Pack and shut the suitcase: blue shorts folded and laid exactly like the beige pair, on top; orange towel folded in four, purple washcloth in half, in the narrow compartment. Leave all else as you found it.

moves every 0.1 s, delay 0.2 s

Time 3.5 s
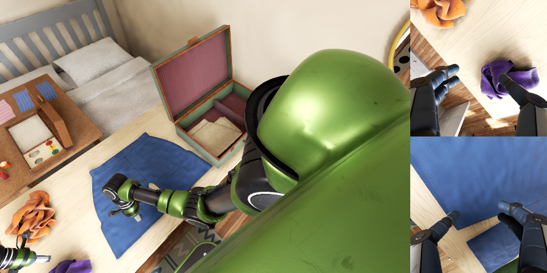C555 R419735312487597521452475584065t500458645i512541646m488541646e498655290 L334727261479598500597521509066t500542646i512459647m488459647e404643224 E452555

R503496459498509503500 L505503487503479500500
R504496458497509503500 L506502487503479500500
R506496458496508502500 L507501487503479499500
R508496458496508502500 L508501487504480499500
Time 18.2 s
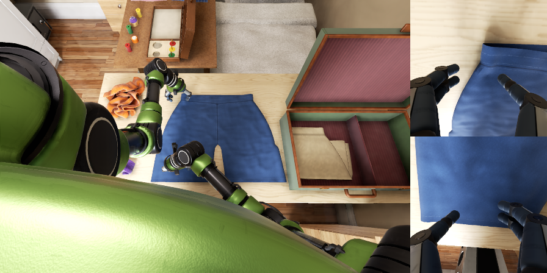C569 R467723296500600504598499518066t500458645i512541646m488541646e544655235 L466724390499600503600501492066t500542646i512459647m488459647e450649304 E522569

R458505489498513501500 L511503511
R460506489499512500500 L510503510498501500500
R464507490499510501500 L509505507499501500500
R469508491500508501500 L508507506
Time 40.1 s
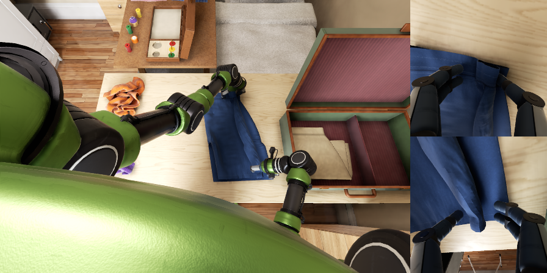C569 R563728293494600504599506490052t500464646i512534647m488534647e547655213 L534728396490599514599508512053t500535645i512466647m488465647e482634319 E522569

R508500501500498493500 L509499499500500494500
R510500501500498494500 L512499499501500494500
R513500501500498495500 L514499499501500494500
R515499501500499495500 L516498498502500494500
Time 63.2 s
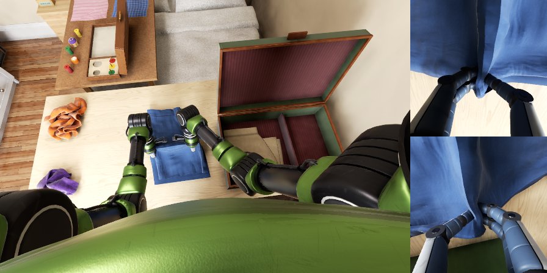C569 R483736333497598520488479597001t500486644i512505646m488505646e534652276 L435736327497598520513520403002t500516643i512497647m488497646e441655250 E492569

R501485499507500501500 L500485499507500501500
R501489499505500501500i500478487 L500489499505500501500
R500493500 L500493500
hold
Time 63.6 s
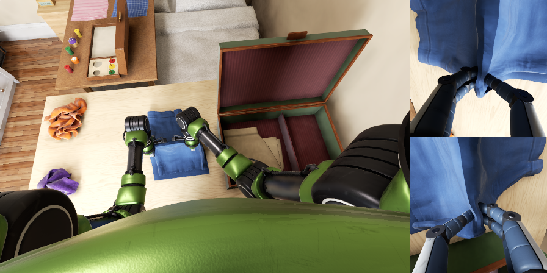C569 R483729333496595530488469594001t500486644i512505647m488505646e538654270 L435729327496595530513531406002t500516643i512497647m488496646e441656242 E492569

hold
hold
R501499499501500500500 L501499499
R501495498502500500500 L501495499502500500500
R501491498503500500500 L501490499503500501500
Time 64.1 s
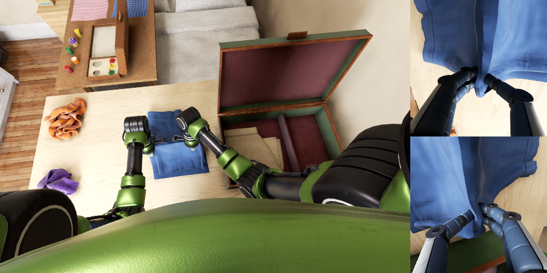C569 R483728333495595532488468594001t500486644i512505647m488505646e539654268 L435728327496595532512532406002t500516643i512497647m488496646e441656240 E492569

R501484499505500501500 L500484499505500501500
R501478499507500501500 L500478499507500501500
R501471500509500501500 L500472499509500501500
R501466499511500501500 L501466499511500502500
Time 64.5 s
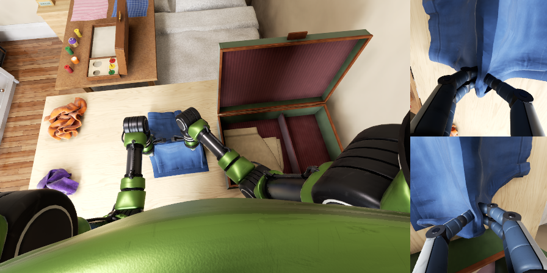C569 R483725333495593536488464593001t500487643i512505647m488505646e540655267 L435725327495593535512536407002t500515643i512497647m488496646e442656239 E492569

R501463500512500502500 L501463500512500502500
R501463500512500502500 L500462500512500502500
R500462501512500502500 L500462501512500502500
R500463501512500501500 L500462501512500502500
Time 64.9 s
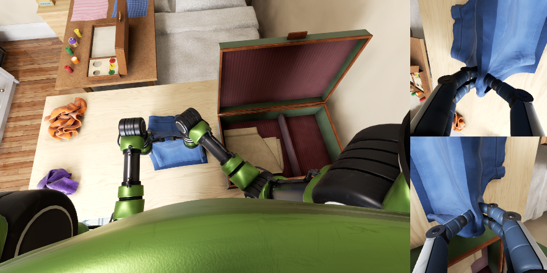C569 R483714334494588547489453587001t500487643i512505647m488506646e544655262 L435714328494588547511547412002t500515643i512497647m488496647e442656232 E492569

R500462502512500501500 L500463502513500502500
R501463503512500501500 L500463502513500502500t500476488
R500462503512500502500t500524487 L500463503512500502500
R500463504513500502500 L500463503512500502500
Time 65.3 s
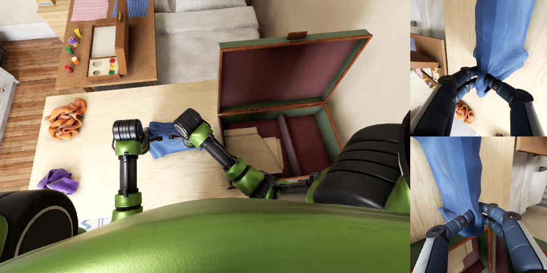C569 R483701335492581558490441580001t500487643i512505647m488506646e547656258 L435701329492581559510559420002t500515643i512496647m488496647e442655225 E492569

R500463504513500502500 L500463505512500502500
R500463505513500502500 L499463505512500502500
R500463505512500502500 L499463505512500502500
R500464505512500502500 L499463505513500502500
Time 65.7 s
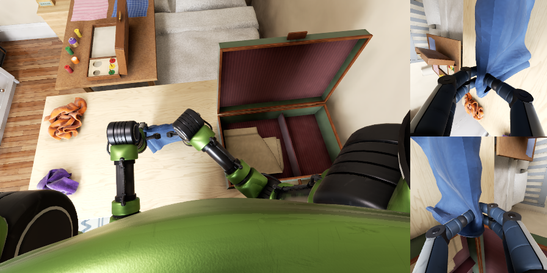C569 R482689337491571569491430571001t500487643i512505647m488506647e549656256 L435689331491572569509570429002t500515643i512496647m488496647e442654220 E492569

R501466505513500501500 L501465505513500502500
R502468505514500501500 L502468505514500502500
R504469505514500502500 L504469505514500502500
R506470505514500502500 L505470505514500502500
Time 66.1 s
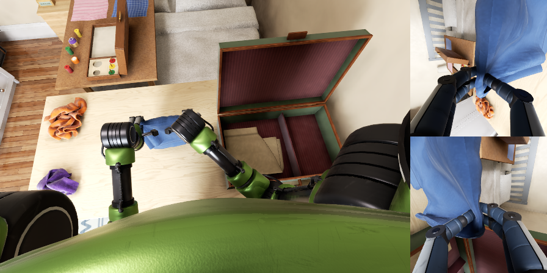C569 R482677339489561579492421560001t500487643i512505647m488506647e550656255 L434677333490561579508579440001t500515643i512496647m488496647e442653217 E492569

R507470506514500502500 L507470506514500502500
R508471507514500502500 L508471506513500502500
R508474506512500502500 L508473506512500502500
R507478505511500502500 L507477505511500501500
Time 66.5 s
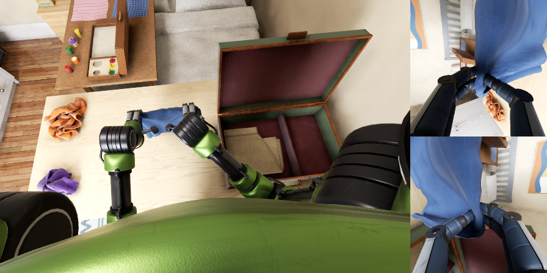C569 R484666342488547587494412547001t500487643i512505647m488506647e553656253 L436666336489547587506588453001t500514643i512496647m488496647e442652214 E492569

R506482504508500501500 L506482504509500501500
R505486503507500501500 L504487503507500501500
L503492501
hold
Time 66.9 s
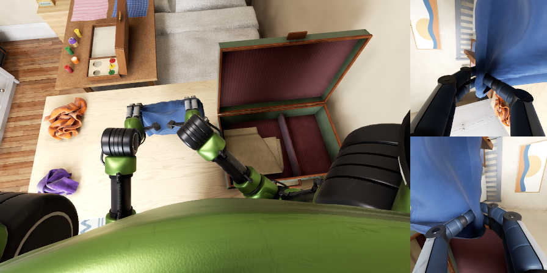C569 R486659344487537592495407536001t500488643i512505647m488506647e555656252 L438659338488536592505593464001t500514642i512496648m488496647e440651212 E492569

hold
hold
hold
hold
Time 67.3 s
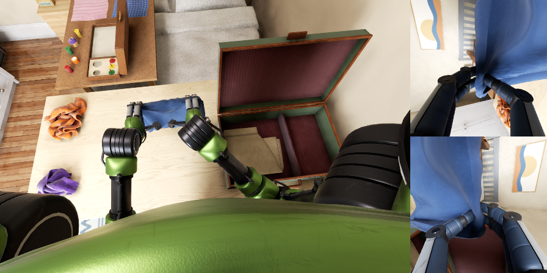C569 R486657345487534593496406534001t500488643i512505647m488506647e556656251 L439657338488534593504594466001t500514642i512496648m488496647e439651211 E492569

hold
hold
hold
hold
